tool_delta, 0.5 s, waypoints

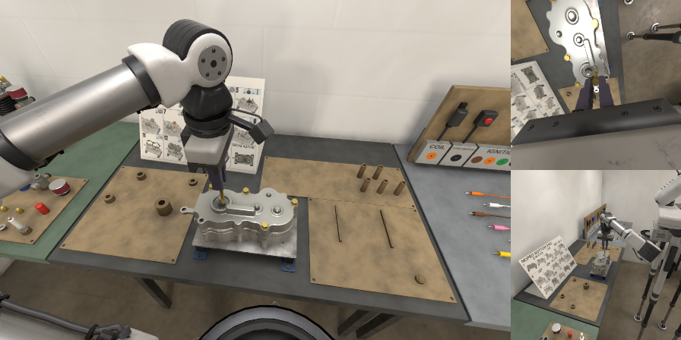R -68 324 295, 0 100 0, -14 0 -99, 12. Base. Camera 1388, 0 71 70, 100 0 0

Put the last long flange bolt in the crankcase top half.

R455522532499499476488
